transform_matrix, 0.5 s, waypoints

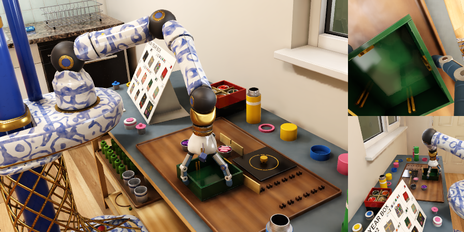R 304 -428 43, -9 -1 -100, -49 87 4, 142, tips 0 -93 138, 44 26 148, -82 49 137. Base. Camera -187 -1277 725, 40 81 -43, 88 -47 -8
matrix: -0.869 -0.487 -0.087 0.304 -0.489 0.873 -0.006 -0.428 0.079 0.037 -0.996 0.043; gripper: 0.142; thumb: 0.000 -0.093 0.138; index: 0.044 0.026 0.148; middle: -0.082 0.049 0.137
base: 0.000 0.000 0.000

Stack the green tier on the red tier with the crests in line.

matrix: -0.869 -0.487 -0.087 0.303 -0.488 0.873 -0.006 -0.428 0.079 0.037 -0.996 0.074; gripper: 0.129; thumb: 0.001 -0.067 0.146; index: 0.011 0.004 0.138; middle: -0.057 0.028 0.149
